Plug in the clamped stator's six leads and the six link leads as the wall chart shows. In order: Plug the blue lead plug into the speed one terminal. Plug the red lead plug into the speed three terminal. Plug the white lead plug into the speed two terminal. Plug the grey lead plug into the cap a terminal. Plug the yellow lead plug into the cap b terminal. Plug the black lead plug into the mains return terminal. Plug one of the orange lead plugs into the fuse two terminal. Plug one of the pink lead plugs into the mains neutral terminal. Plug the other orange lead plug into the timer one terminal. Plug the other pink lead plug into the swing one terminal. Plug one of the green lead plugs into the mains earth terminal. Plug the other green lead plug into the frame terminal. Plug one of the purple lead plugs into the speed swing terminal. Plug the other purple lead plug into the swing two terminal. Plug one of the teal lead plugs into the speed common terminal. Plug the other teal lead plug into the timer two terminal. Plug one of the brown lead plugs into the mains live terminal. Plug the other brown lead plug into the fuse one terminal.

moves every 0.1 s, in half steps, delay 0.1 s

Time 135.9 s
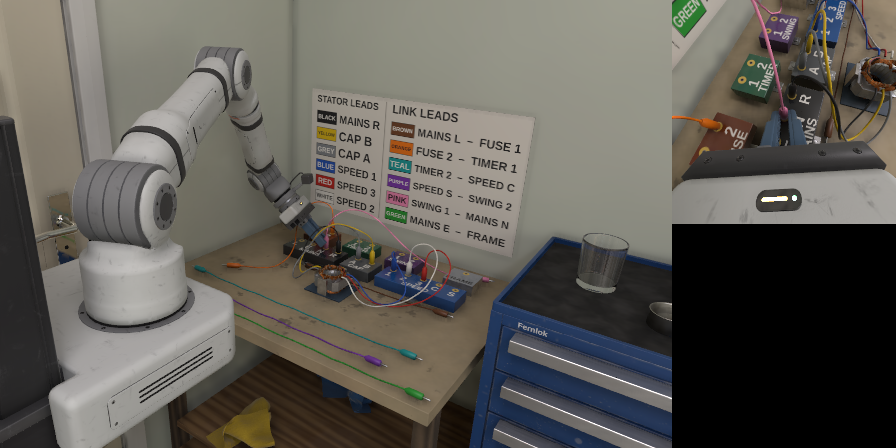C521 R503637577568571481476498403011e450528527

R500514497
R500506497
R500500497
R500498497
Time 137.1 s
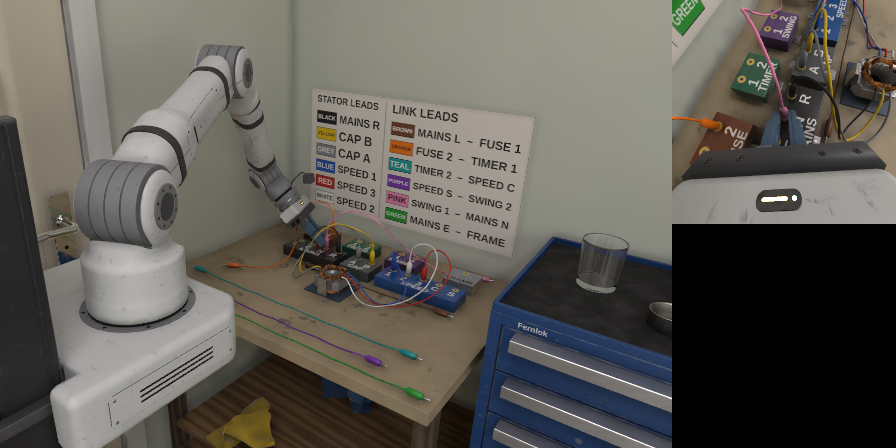C521 R503637577567572482476497403011e451527526

hold
hold
hold
hold
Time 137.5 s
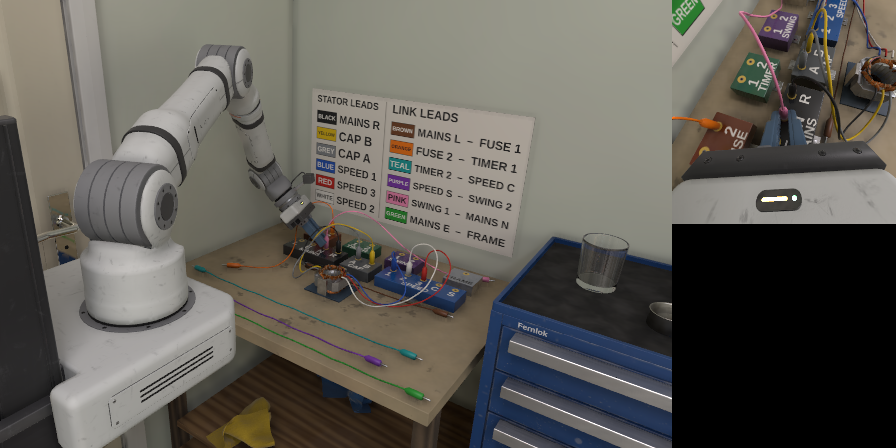C521 R503637577567572482476497403011e451527526

hold
hold
hold
R500498497499502499512
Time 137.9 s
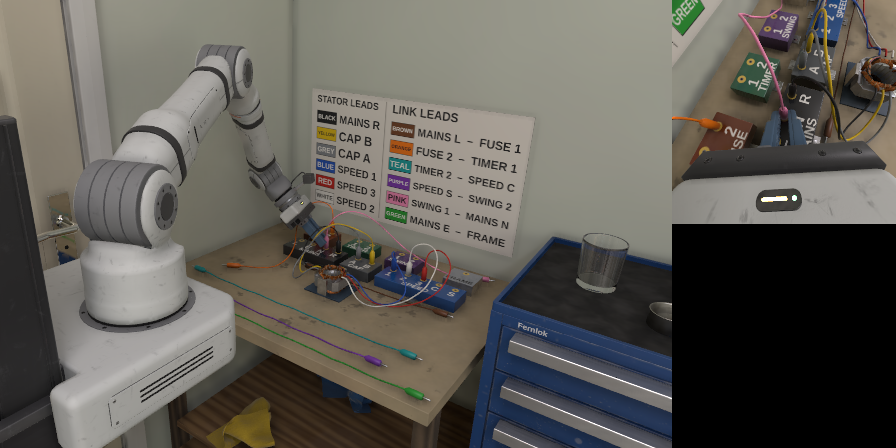C521 R503637577566572482476497403011e451527526

hold
hold
hold
R497496500
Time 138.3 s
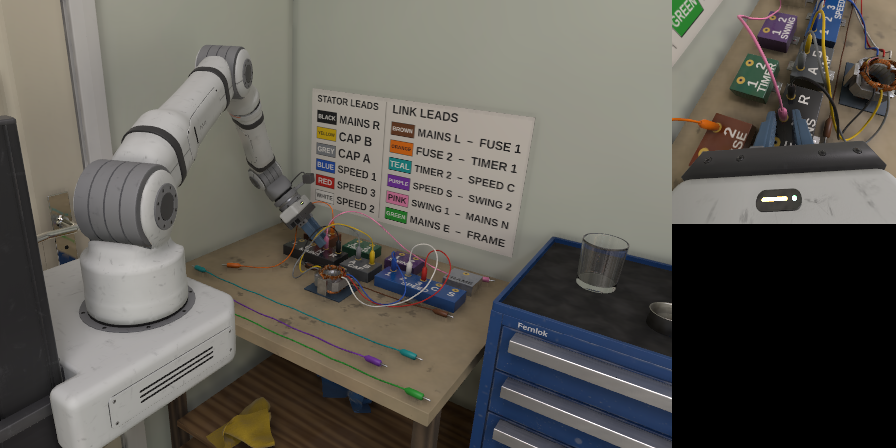C521 R503637577567572481475497403023e451527526

R486486503
R472474508
R455458514
R445448515501500501500
